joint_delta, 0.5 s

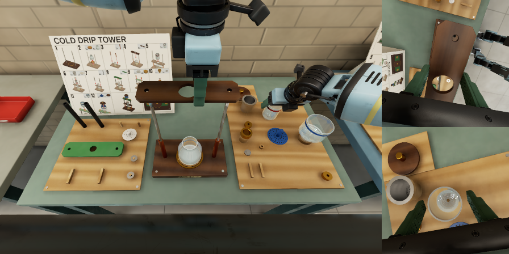R joints 104 50 -99 88 -116 53 -131, 627 -323 72, 43 1 -90, 0 -100 -1, 76. L joints 139 10 -96 92 113 -88 -9, 444 -16 327, 0 0 -100, -100 0 0, 57. Torso joints 420. Base. Head 0 55. Camera 179 0 569, 57 0 -82, 0 -100 0

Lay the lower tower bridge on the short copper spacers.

L488500495506492509508490 B500500500
